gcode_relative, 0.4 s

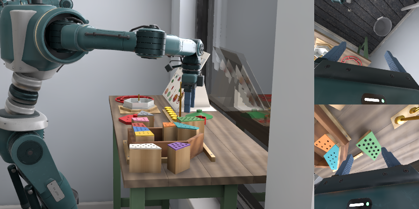R 467 -329 962, -2 2 -100, 69 73 1, 80. L 305 484 1105, 0 0 -100, 0 100 0, 110. Base. Camera -463 -1706 1305, 49 85 -20, 87 -50 1

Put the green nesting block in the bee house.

T1 G91 G1 X16.3 Y6.8 Z-6.0 A-0.7 B-0.1 C18.9 S80.0
